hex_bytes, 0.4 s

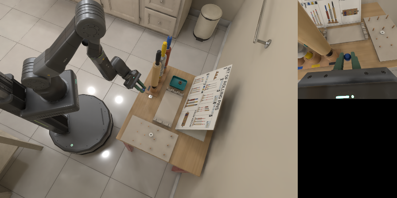R 3 970 468, 66 67 -34, -46 0 -89, 20. Base. Camera 1092, 4 92 38, 100 -4 0

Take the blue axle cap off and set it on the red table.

5769D4ADA7DB7FC822FFC800800800
